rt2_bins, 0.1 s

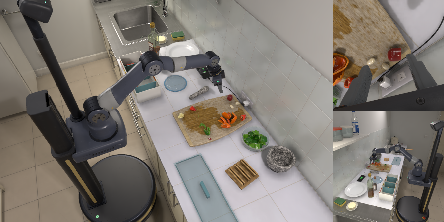R 771 -22 134, 32 -13 -94, 43 90 3, 56. Base. Camera 118 -925 1226, 21 60 -77, 93 -37 -4

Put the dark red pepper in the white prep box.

0 138 126 118 124 123 121 135 128 128 128
